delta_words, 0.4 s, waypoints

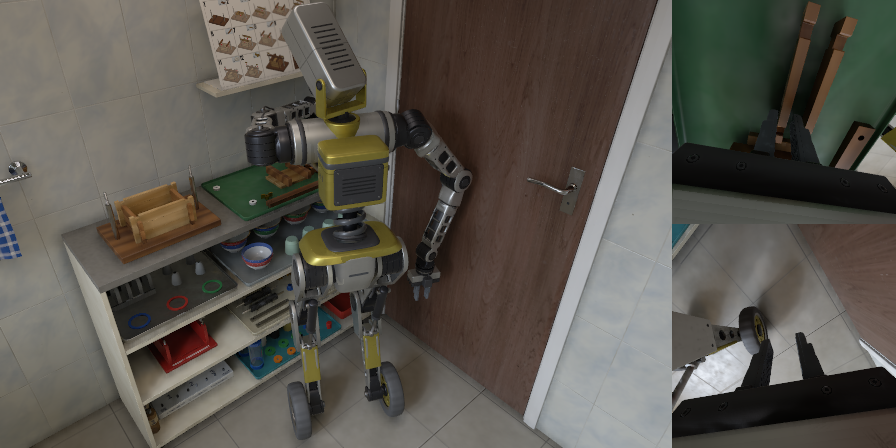R 321 1278 1450, 0 100 0, 96 0 27, 30. L -90 869 1812, 0 100 0, 65 0 -76, 17. Base. Camera 1743, 0 55 84, 100 0 0

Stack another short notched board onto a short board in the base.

R right 0 L right 1 down 21 open 5
